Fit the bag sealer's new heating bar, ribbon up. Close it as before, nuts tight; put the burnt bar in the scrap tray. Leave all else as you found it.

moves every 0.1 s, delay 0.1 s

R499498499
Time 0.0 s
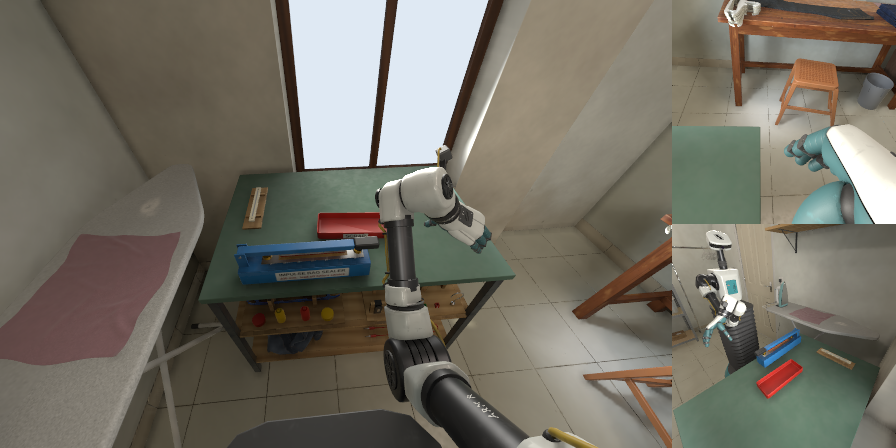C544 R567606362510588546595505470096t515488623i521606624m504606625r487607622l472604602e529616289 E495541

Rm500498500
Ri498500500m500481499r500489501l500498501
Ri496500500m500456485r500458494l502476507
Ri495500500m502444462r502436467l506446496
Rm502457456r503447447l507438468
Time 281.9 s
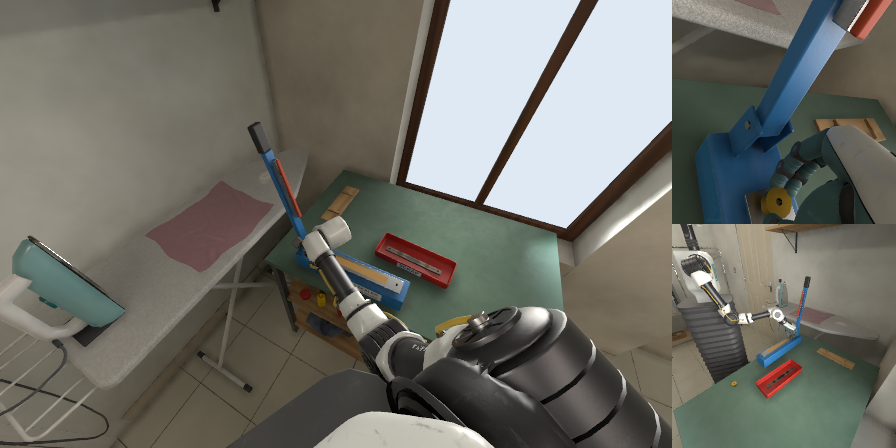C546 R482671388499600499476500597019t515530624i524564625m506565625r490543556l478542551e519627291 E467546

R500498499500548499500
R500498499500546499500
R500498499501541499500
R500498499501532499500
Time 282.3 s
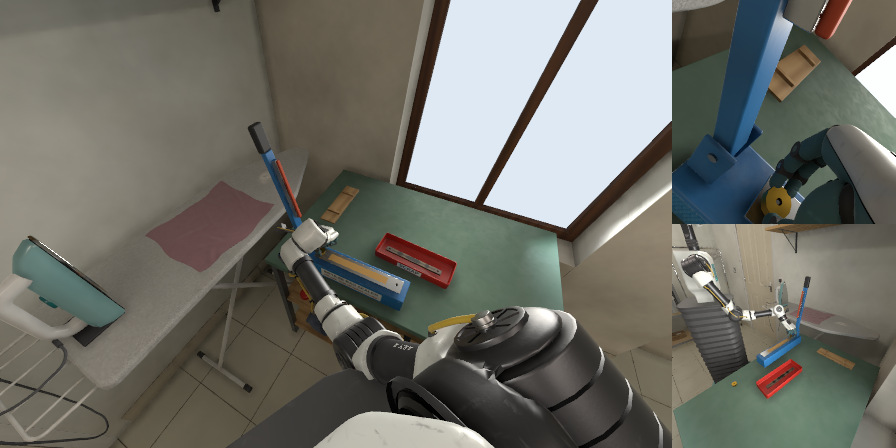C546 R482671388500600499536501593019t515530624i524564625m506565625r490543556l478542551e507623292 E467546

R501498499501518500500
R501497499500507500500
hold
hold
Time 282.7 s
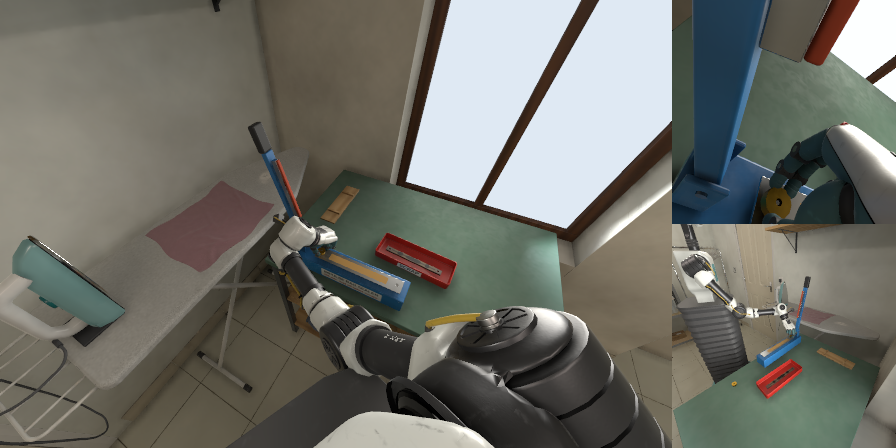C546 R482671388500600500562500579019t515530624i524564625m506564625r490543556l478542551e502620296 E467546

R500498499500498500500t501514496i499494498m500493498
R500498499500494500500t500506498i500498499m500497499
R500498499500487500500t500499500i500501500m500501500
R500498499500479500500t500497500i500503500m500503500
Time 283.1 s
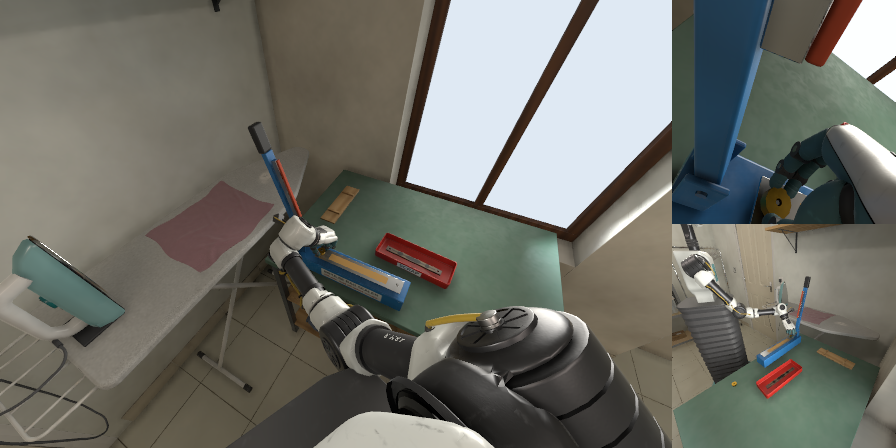C546 R482671388500600500560500580020t515529624i524564625m506565625r490543556l478542551e502620296 E467546

R500498499500465500500t499496500i500505500m500505500
R501499499500453500500t499497500i500504500
R501498499501447500500i500501500m500502500
R500498499501445501500t500498500i500500501r500499502l500499501
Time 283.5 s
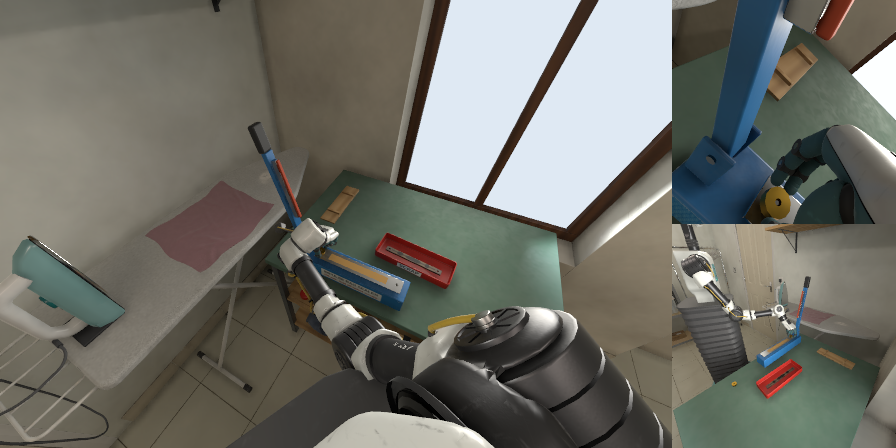C546 R482671389500600499523501597028t515525624i524569625m506569625r490543556l478542551e509624291 E467546

R499498499500445501500t500499500r500498506l501498505
R499498499500445501500i500501500r500498504l500498504
R499497499500446501500r500497504l501498504
R499498499500445501500r500498504l500499504
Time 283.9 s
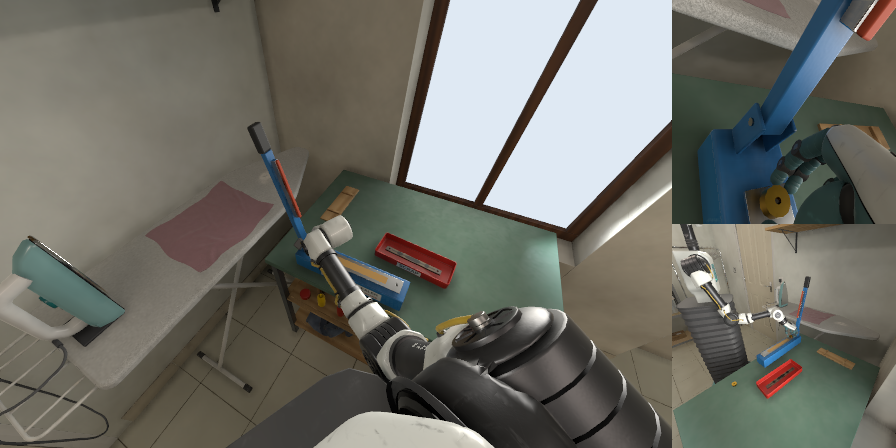C546 R482671389501600500454500589030t515524624i524569626m506569625r490541560l478540554e522626294 E467546

R499497499500445501500l501499504
R499498499499445501500m500501500
R499497499499446501500r500500502
R499497499499449501500l500500501
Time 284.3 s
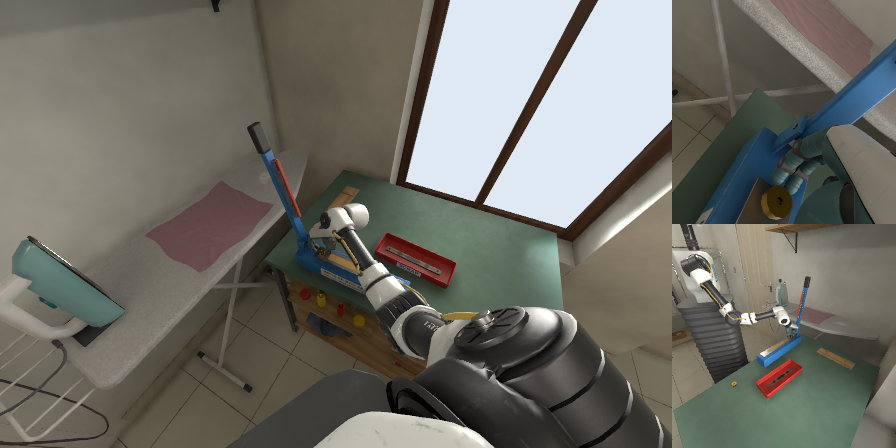C546 R482672389501600500407501536030t515524624i524569625m506569625r490539564l479539559e529620306 E467546

R499497499500456501500r500501501
R499497499500464500500r500501501
R499497498500478500500
hold
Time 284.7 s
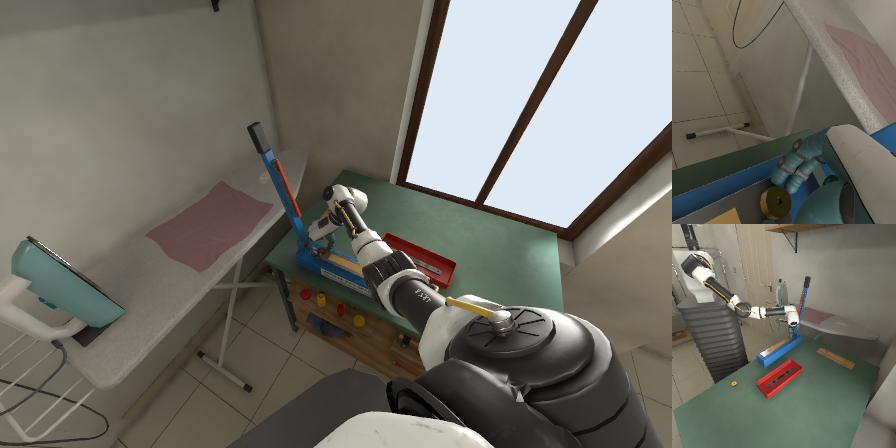C546 R482672389500600500402500478031t515524624i524569625m506570625r490540565l478539559e521606321 E467546

hold
R501498498500500500500
hold
hold
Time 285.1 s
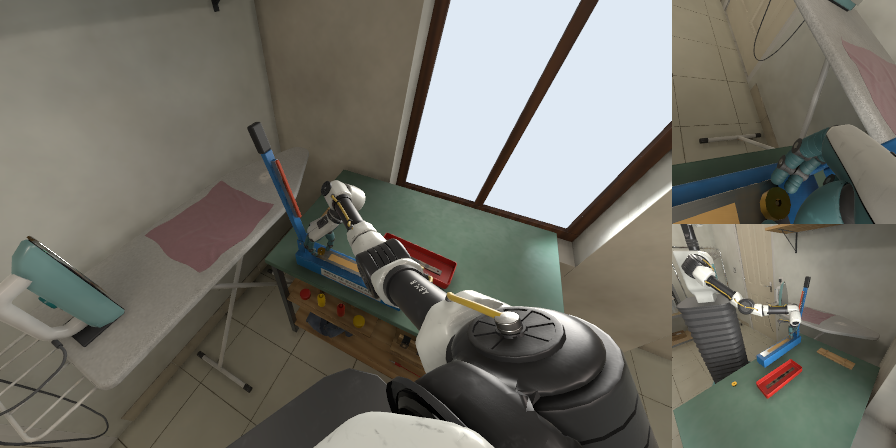C546 R482671388500600500405500470031t515524624i524569625m506570625r490540566l478539559e519603324 E467546

Rt500505500i500496500m500495500
hold
Rt500505500i500496500m500495500
Rt500505500i500496500m500495500
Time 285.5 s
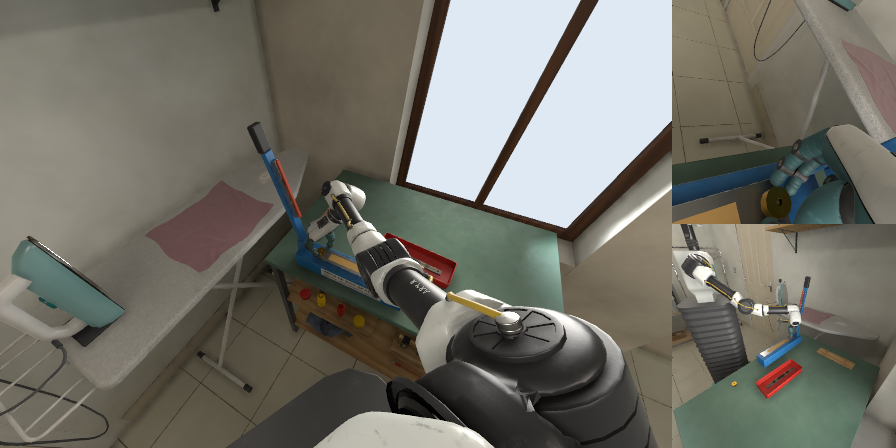C546 R482671388500600500405500470025t515527625i524567625m506567625r490540566l478539559e519603324 E467546

Rt500500499i500496500m500495500
Rt500501499i500501500m500499499
Rt500509498i499498499m500497498r500500499
Rt501517496i499495498m500494497r500500497l501501498
Rt502522493i499491497m500491496
Rm500490496r500500497l501501497
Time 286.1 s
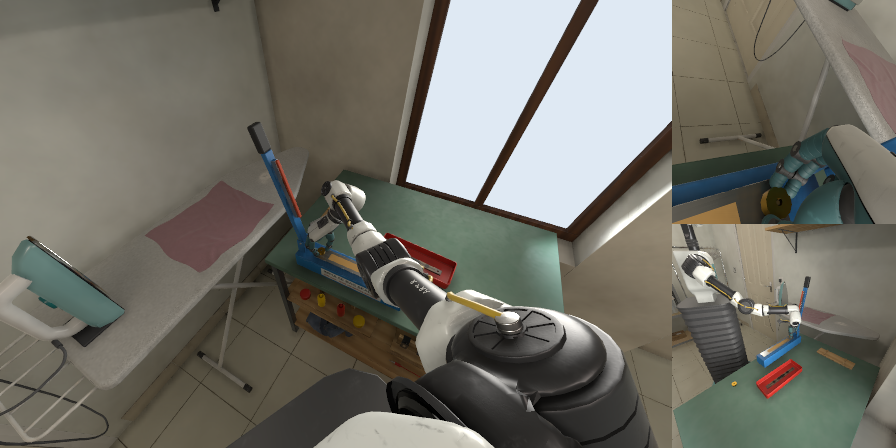C546 R482671388500600500405500470020t515529624i523565625m506565625r490540565l479539559e519603324 E467546

R499498498500503500500t501519494i499491498r500500497
R499497498500511500500l500500498
R499498498500522500500m499490496r500500497l500500498
R499498498501533500500
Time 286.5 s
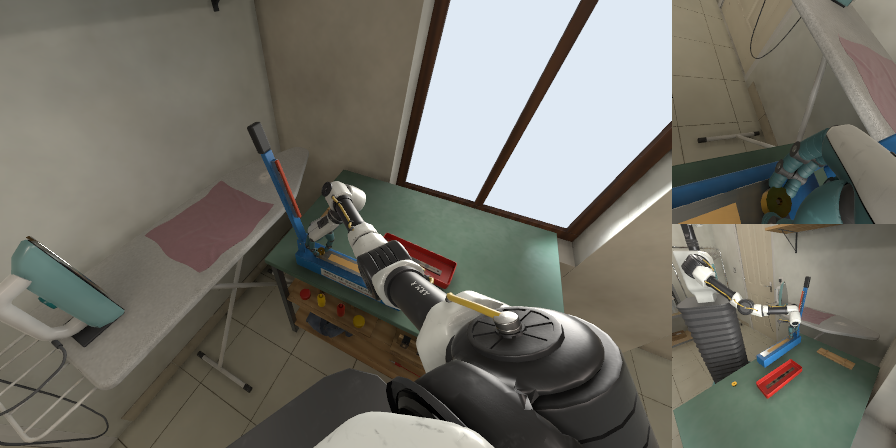C546 R482671388500600499403500475019t515530624i524564625m507565625r490540561l479540556e520605322 E467546

R499498498501543500500t502519494r500501497l500501498
R499498499500549500500
R499498499500551500500r500501498l500501498
R499498499500552500500
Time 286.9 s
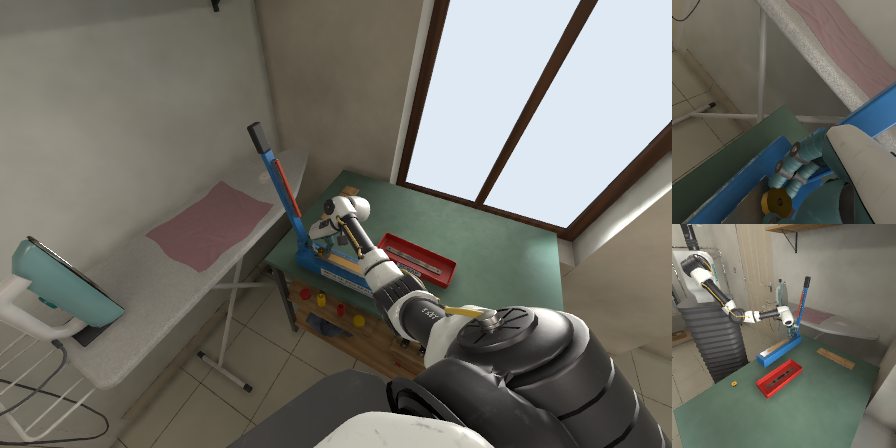C546 R482671388500600500403500525019t515530624i524563625m506565625r490541558l478541554e528618309 E467546

R499498499501552500500r499501498l500501498
R499498499500552500500
R500498499500551500500
R500498500500552499500
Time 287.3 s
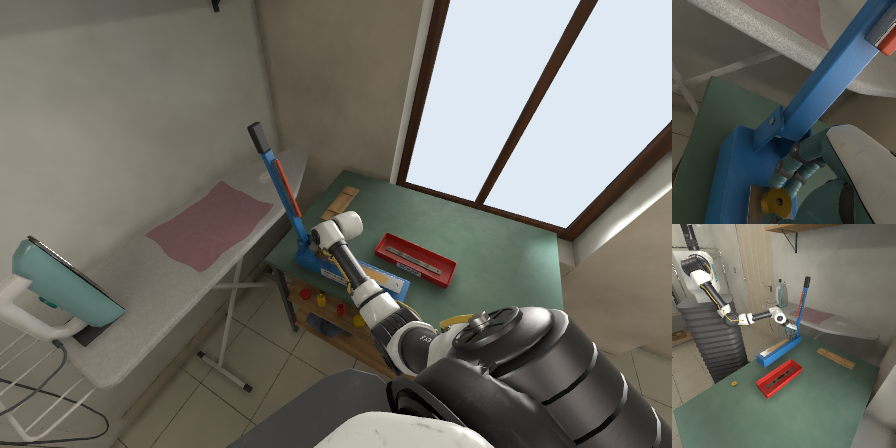C546 R482671388499600500441500581019t515530624i524563625m506565625r490542556l478542552e525625295 E467546

R500498500500552499500
R500498500500552499500
R500498500500550499500
R500497499501545499500
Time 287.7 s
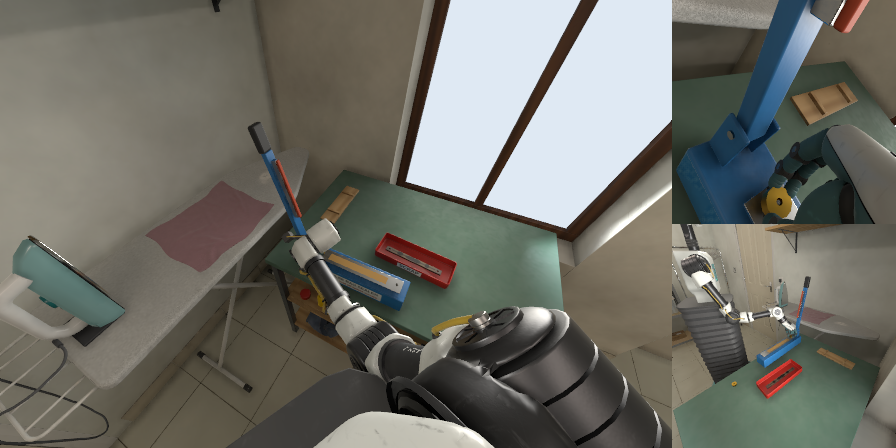C546 R482671389499600499505501600019t515530624i524563625m506564625r490542556l478542551e513626291 E467546

R500497499501538499500
R501497499500530499500
R501497499500521500500
R501497499500512500500
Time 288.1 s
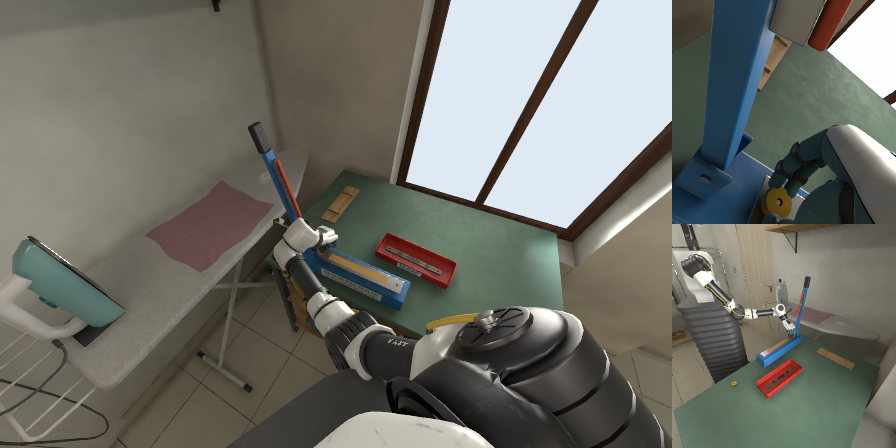C546 R482671388500600500554500584019t515530624i524563625m506564625r490542556l478542551e504621294 E467546

hold
hold
R501497499500497500500t503518495m500491497r500501500
R501498499500494500500t501508498i499497499m500496499
